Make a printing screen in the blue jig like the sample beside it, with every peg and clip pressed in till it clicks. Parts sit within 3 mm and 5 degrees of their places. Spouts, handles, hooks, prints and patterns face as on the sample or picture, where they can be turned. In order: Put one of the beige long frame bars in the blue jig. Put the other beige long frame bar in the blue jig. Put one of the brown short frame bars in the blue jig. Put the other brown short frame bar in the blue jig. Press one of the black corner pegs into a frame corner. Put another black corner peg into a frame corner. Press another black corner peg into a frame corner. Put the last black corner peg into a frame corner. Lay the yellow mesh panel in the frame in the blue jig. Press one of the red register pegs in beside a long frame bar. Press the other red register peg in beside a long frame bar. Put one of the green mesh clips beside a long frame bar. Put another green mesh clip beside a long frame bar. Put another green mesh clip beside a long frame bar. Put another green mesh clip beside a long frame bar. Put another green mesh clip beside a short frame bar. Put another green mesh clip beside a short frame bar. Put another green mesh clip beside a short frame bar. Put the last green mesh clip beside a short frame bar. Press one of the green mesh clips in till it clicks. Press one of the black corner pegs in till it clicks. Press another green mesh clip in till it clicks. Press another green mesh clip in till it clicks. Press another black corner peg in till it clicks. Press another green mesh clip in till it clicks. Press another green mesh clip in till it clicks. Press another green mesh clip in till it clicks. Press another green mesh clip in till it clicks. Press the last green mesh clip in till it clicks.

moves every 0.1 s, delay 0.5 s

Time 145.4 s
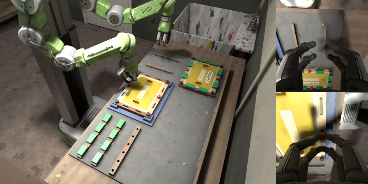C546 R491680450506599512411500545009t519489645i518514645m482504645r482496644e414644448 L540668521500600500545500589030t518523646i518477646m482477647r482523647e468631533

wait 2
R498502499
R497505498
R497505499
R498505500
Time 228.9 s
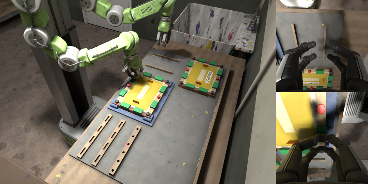C546 R497683463510598518411501545000t519495644i518504644m482504646r482495646e417646450 L540668521500600500545500589030t518523646i518477646m482477647r482523647e469631533

R500490499t500498503i500501503
R500486500t500500502
R498489500t500503501i500499500m500498499
Rt500511495i500482491m500481490r500519490
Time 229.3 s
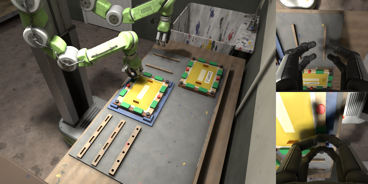C546 R497683463511598517411503546000t519495643i518503644m482504646r482495646e417646450 L540668521500600500545500589030t518523646i518477646m482477647r482523647e469631533

R499499500t500528482i500460470m500459469r500541469
Rt500540466i500448445m500447444r500553444
Rt500540464i500448441m500447440r500553440
Rt500537468i500450446m500449445r500551445
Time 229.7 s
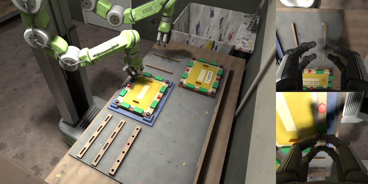C546 R497680463510598518411500545000t519492647i518506647m482506648r482493648e419645450 L541668521500600500545500589030t518523646i518477646m482477647r482523647e469631533

Rt500531474i500454455m500454455r500546455
R499500499t500526481i500459465m500459465r500541465
R499500499t500520485i500466474m500466473r500534473
Rt499514490i500474482m500474481r500526481
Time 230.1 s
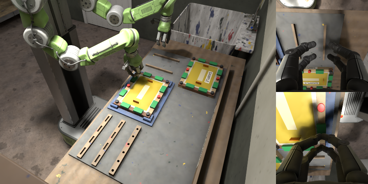C546 R497679463510598519411500545000t519495646i518504646m482505647r482495647e419645450 L540668521500600500545500589030t518523646i518477646m482477647r482523647e469631533

Rt499508494i500484490m500483489r500517489
Rt500502498i500495497m500493496r500507496
R501499505t500498500i500501500m500499499r500501499
R506499514i500501501m500499499r500501499
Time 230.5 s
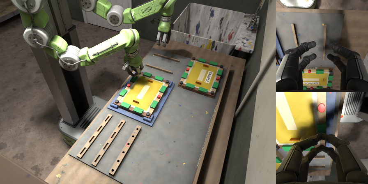C546 R497679463510598519411500545000t519495645i518504646m482504646r482496646e419645449 L540668521500600500545500589030t518523646i518477646m482477647r482523647e468631533

R512500525i500501500m500499499r500501499
R517501534t500508496i500489494m500488493r500512493
R516504532t500524484i500467474m500466473r500534473
R509509519t500529478i500461464m500460463r500540463
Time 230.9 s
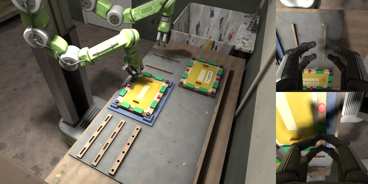C546 R497679463510598519411500545000t518492644i518504645m482506645r482494645e419645449 L541668521500600500545500589030t518523646i518477646m482477647r482523647e469631533

R501513507t500522485i500469475m500468474r500532474
R496514501t500515491i500477484m500476484r500524484
R496509499t500508495i500486492m500485491r500515491
R498504500t500523485i500468475m500466473r500534473
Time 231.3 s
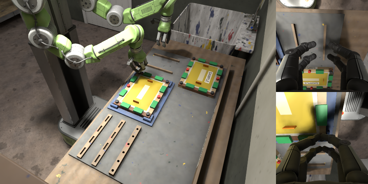C546 R503680474509598518411500545000t518492644i518503644m482506644r482494644e424644452 L540668521500600500545500589030t518523646i518477646m482477647r482523647e469631533

R502497498t500536471i500455452m500453449r500547449
R508488496t500537470i500454451m500452449r500548449
R517485492t500535474i500455455m500453454r500547454
R526492487t500535474i500453454m500452454r500548454
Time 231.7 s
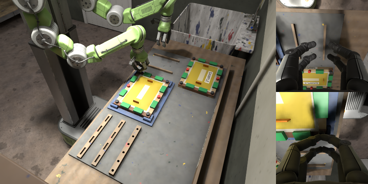C546 R505683477510598518411501545000t518493642i518502642m482505643r482495643e426645454 L540668521500600500545500589030t518523646i518477646m482477647r482523647e468631533

R526503487t500536472i500451450m500450450r500549451
R515510492t500536472i500450449r500550450
R503515496t500536472i500450448m500449449r500550449
R497516498t500536471i500449447m500449448
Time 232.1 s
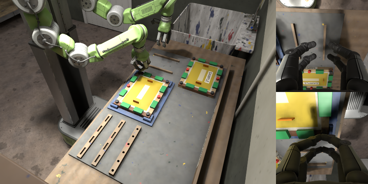C546 R507680477510598518411500545000t518494641i518503642m482504642r482496642e428644454 L541668521500600500545500589030t518523646i518477646m482477647r482523647e469631533

R495517498t500534473i500451452m500451452r500549452
R494519498t500537470i500450449m500449447r500550448
R495519498t500537471
R496517498r500551448
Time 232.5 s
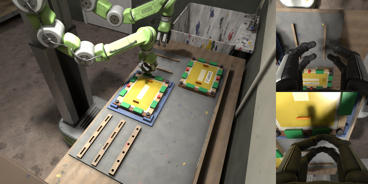C546 R516683472509598519411500545000t518496642i518504643m482505643r482496643e436641453 L541668521500600500545500589030t518523646i518477646m482477647r482523647e468631533

R497510498i500449450
R499500498m500448448
R506492496t500538471
R516486491i500449448m500448447
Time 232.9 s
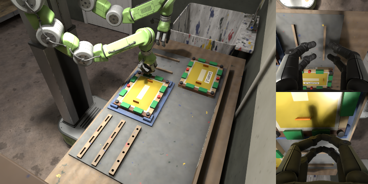C546 R516683472511598518411502545000t518495642i518504642m482505643r482496643e435641453 L540668521500600500545500589030t518523646i518477646m482477647r482523647e469631533

R526487486i500448446r500551447
R534494482i500447445
R531502483
R518509489
